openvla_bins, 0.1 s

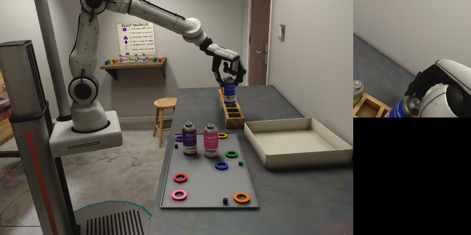R 243 -164 1299, 18 93 33, 98 -13 -17, 43, tips 22 33 176, 34 98 178, 9 97 178, -15 61 79, -31 60 72. Base. Camera 517, -6 -93 -36

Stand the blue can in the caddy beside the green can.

132 126 142 128 127 128 54 128 128 128 128 128 128 128 128 128 128 128 128 128 128 128 128 128 128
